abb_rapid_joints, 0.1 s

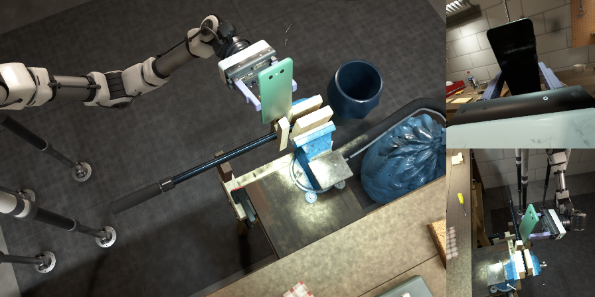R joints -8 36 21 101 -101 -59 -132, 765 -287 276, 9 -95 29, -100 -9 1, 70. Torso joints 639. Camera 535 -547 955, 13 28 -95, 90 -43 0
MoveAbsJ [-7.9,36.0,21.3,100.9,-101.1,-59.0,-131.8], vmax, fine, tool0;
g_MoveTo 70.5;
Set_torso [639.5];

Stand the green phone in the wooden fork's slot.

MoveAbsJ [-8.5,35.4,21.0,100.3,-102.1,-60.5,-130.7], vmax, fine, tool0;
g_MoveTo 60.5;
